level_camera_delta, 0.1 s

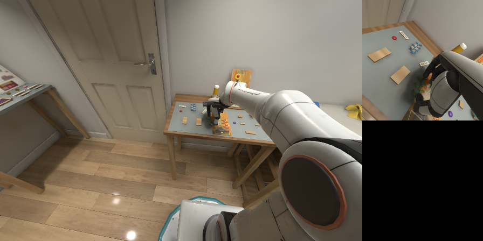R 185 513 551, 1 100 -2, -9 2 100, 34, tips 22 28 162, 22 105 164, 9 62 106, -14 57 94, -30 55 85. Base. Camera 536, 0 69 73, 100 0 0

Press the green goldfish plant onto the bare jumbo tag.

R496509501501500500499t500500500i500500500m500499500r500500500l501500500 B500500500
